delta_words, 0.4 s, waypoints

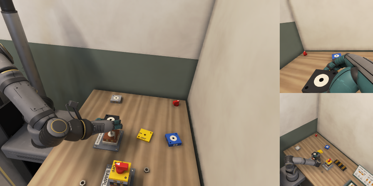R -90 446 443, 11 57 81, 99 0 -13, 50, tips 12 8 104, 17 71 105, 3 71 105. Base. Camera 1402, 3 57 82, 100 -6 0

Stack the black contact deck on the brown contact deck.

R down 4 away 1 close 15t502528494i500482497m500490498 B500500500
